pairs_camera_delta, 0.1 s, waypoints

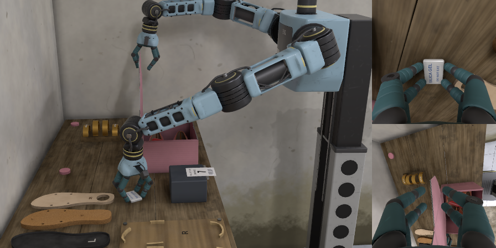R -168 -240 1789, -17 91 37, 98 19 0, 30, tips 19 -23 131, 19 23 131, -19 22 131, -19 -23 131. L -167 216 1379, -7 90 43, -85 17 -49, 37, tips 18 26 130, 19 -27 130, -19 -24 131, -19 22 130. Base. Camera 677, 0 -94 -33

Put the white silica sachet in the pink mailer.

R: position x=-1 y=+0 z=+1 rotation rx=-0.1 ry=-0.3 rz=-0.1 grip=+1 thumb thumb_x=+0 thumb_y=+0 thumb_z=+0 index index_x=+0 index_y=+0 index_z=+0 middle middle_x=+0 middle_y=+0 middle_z=+0 ring ring_x=+0 ring_y=+1 ring_z=-1 | L: position x=+1 y=+0 z=+0 rotation rx=+0.0 ry=+0.0 rz=+0.1 grip=-15 thumb thumb_x=+0 thumb_y=-3 thumb_z=+0 index index_x=+0 index_y=+0 index_z=+0 middle middle_x=+0 middle_y=+9 middle_z=-2 ring ring_x=+0 ring_y=-7 ring_z=-2 | base forward=+0 left=+0 turn_left=+0.0
